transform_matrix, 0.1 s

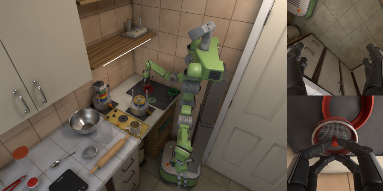R 548 -386 88, 22 -8 -97, 35 94 0, 7, tips 18 -12 145, 18 11 146, -18 5 143, -18 -5 143. L 78 637 183, 0 0 -100, -45 89 0, 126, tips 18 74 147, 18 -74 147, -18 -74 147, -18 74 147. Base. Camera 145 1193 1221, 20 -75 -63, -97 -25 0
right matrix: -0.913 0.348 0.216 0.548 0.339 0.938 -0.078 -0.386 -0.229 0.002 -0.973 0.088; gripper: 0.007; thumb: 0.018 -0.012 0.145; index: 0.018 0.011 0.146; middle: -0.018 0.005 0.143; ring: -0.018 -0.005 0.143
left matrix: -0.891 -0.454 -0.003 0.078 -0.454 0.891 0.000 0.637 0.003 0.001 -1.000 0.183; gripper: 0.126; thumb: 0.018 0.074 0.147; index: 0.018 -0.074 0.147; middle: -0.018 -0.074 0.147; ring: -0.018 0.074 0.147
base: 0.000 0.000 0.000

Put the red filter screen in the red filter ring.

right matrix: -0.914 0.349 0.209 0.507 0.340 0.937 -0.077 -0.375 -0.223 0.001 -0.975 0.083; gripper: 0.000; thumb: 0.018 0.008 0.135; index: 0.018 -0.019 0.129; middle: -0.018 -0.018 0.129; ring: -0.018 0.018 0.130
left matrix: -0.891 -0.454 -0.004 0.078 -0.454 0.891 -0.001 0.638 0.004 0.001 -1.000 0.183
